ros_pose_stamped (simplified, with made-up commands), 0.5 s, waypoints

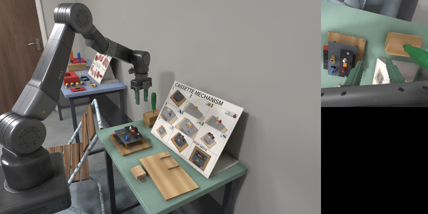R 595 233 178, 0 0 -100, 94 34 0, 48. Camera 165 -759 607, 44 80 -40, 88 -47 2
pose: {position: {x: 0.5954, y: 0.2328, z: 0.1775}, orientation: {x: -0.572, y: -0.820, z: 0.001, w: 0.001}}
gripper: {position: 0.0478}

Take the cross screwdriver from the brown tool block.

pose: {position: {x: 0.6697, y: 0.2654, z: 0.2415}, orientation: {x: -0.067, y: -0.998, z: -0.001, w: 0.002}}
